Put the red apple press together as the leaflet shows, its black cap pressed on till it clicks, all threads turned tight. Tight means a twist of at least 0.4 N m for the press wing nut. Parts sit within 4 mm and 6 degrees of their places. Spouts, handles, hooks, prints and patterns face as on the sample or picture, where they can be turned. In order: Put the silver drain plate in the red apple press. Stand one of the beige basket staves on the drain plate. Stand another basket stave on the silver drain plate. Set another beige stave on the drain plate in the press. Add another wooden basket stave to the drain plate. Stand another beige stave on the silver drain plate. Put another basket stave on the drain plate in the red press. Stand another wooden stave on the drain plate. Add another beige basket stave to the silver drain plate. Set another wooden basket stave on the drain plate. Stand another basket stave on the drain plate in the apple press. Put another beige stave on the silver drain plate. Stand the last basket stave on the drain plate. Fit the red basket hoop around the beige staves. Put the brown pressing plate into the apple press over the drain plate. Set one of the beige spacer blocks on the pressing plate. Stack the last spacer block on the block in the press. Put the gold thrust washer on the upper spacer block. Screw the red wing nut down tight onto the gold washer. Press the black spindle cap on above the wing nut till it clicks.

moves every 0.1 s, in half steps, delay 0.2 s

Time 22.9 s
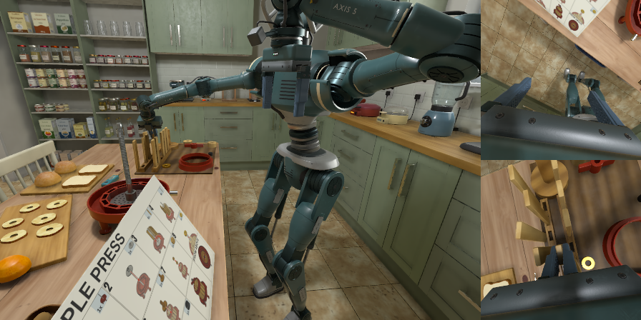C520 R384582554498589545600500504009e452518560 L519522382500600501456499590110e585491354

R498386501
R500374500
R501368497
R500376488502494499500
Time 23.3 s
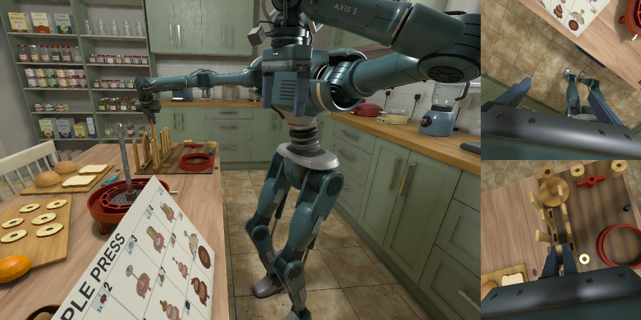C520 R384559554498589545600500504009e452509563 L519522382500600501456499590110e585491354

R503410454502476499500
R507452417502458499500
R508480398500448500500
R506494392500444500500
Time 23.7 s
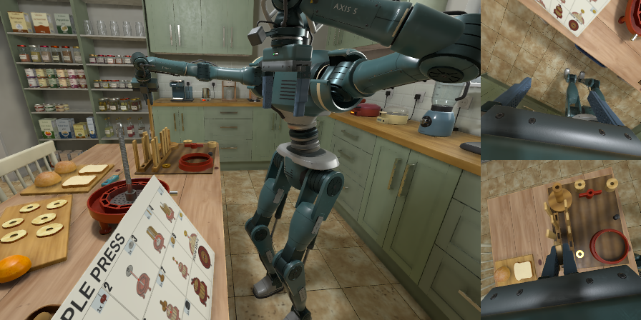C520 R385539544491589545598500521009e452501561 L519522382500600501456499590110e585491354

R508504391500444500500
R510510390500444500500
R512516389499444498500
R512522389499444498500
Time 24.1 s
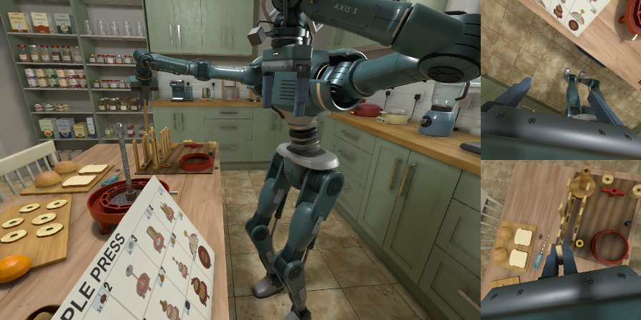C520 R386539521473589537581500559009e450501557 L519522382500600501456499590110e585491354

R512528389500444500500
R510528390500444500500
R512528389500444500500
R513528388500444500500
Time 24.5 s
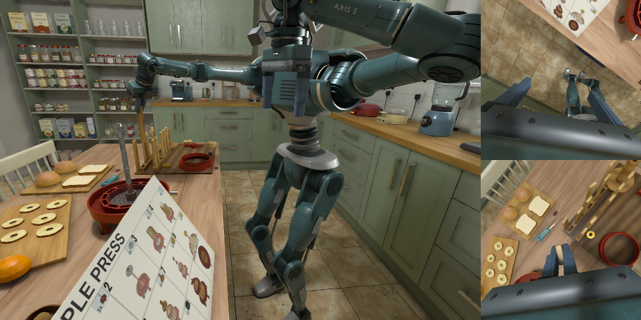C520 R389545494460589521545500589009e448503549 L519522382500600500456499590110e585491354

R513528388500444500500
R513528388500444500500
R513528388500444500500
R515530391500446500500
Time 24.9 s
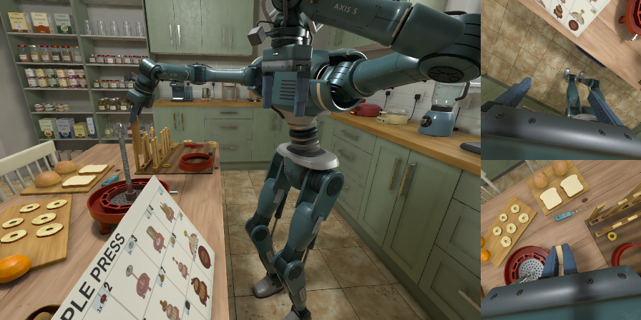C520 R391550473455589505510499600009e447506539 L519522382500600500456499590110e585491354

R515538403500458500500
R514542420498472501500
R509536448498486501500
R505524474
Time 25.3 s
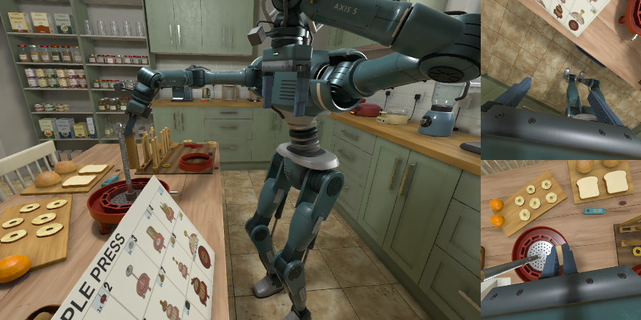C520 R395560451456589490477500597009e447510527 L519522382500600501456499590110e585491354

R504510491
R502502499500500500500
R500500500
hold
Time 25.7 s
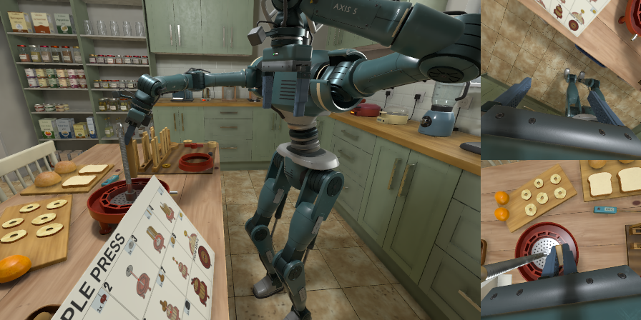C520 R395562448455589489476500597009e447511525 L519522382500600501456499590110e585491354

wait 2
R500504500
R500508500
R500512500499500498500
R499512498
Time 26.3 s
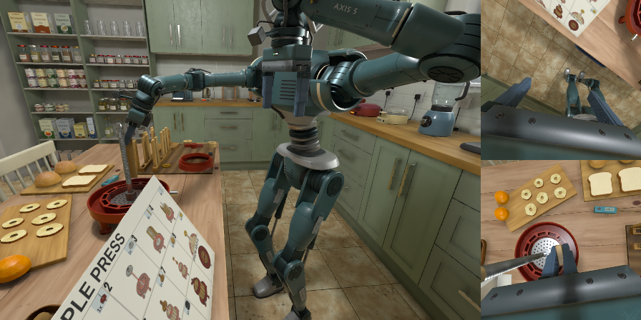C520 R395563448456589489476500597009e447512525 L519522382500600501456499590110e585491354

R499512498
R502510499
R502510499502500499500
R500512500
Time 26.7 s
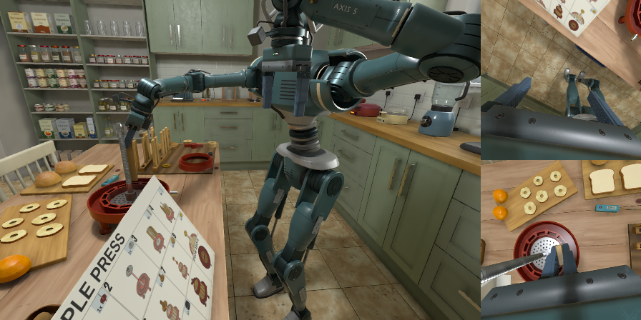C520 R395565448456589489476500597009e447513524 L519522382500600501456499590110e585491354

R500512500
R500512500
R500512500
R500512500
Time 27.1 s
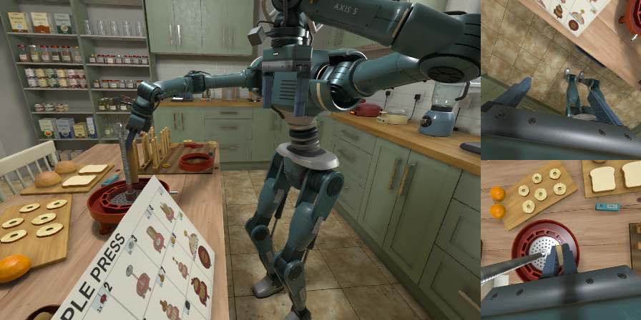C520 R395568448457589490476500597009e447514524 L519522382500600501456499590110e585491354

R500510500
R500510500
R500512500
R500512500
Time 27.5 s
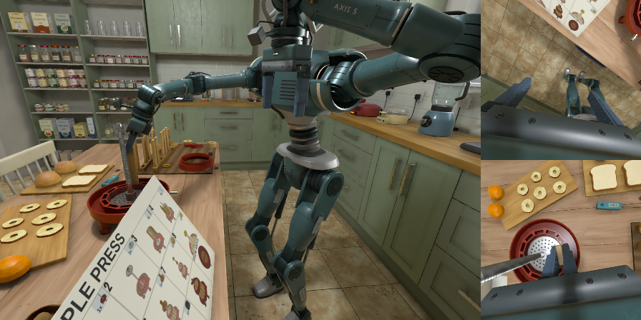C520 R395570448457589490476500597009e447515524 L519522382500600501456499590110e585491354

R500512500
R500512500
R500510500
R500508500
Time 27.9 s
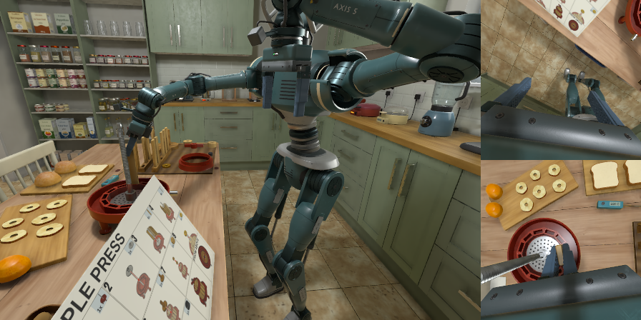C520 R395573448457589490477500597009e448516523 L519522382500600501456499590110e585491354

R502506499
hold
hold
R500502500
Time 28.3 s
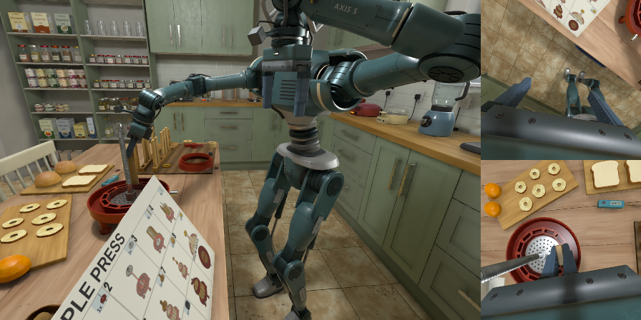C520 R395574448456589490477500597009e448517523 L519522382500600501456499590110e585491354

R500502500499500498512
hold
hold
hold
R500496500
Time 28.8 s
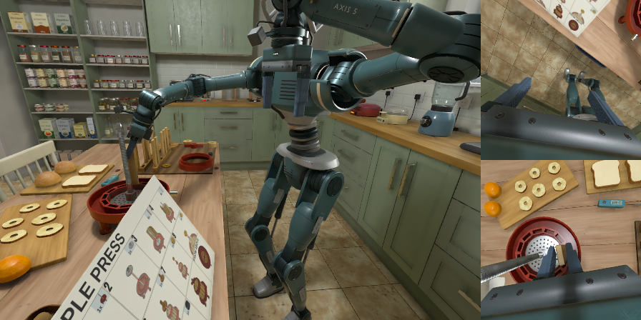C520 R395574448457590489476500597021e448517523 L519522382500600501456499590110e585491354

R500472500
R499446503
R498430517500510500500
R495430535500522500500
